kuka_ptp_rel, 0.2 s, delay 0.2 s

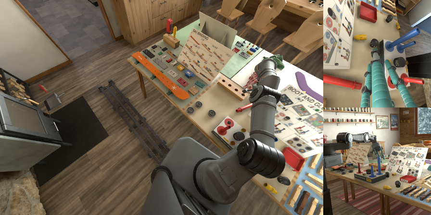R joints 25 -33 85 19 -85 139 4, 595 -158 151, -43 -56 -71, -60 -41 69, 48. Torso joints 816. Base. Camera -10 205 828, 35 25 -90, 58 -81 0

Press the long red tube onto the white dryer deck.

PTP_REL {A1 0.82, A2 0.50, A3 -1.56, A4 -0.55, A5 5.99, A6 -3.75, A7 13.87}
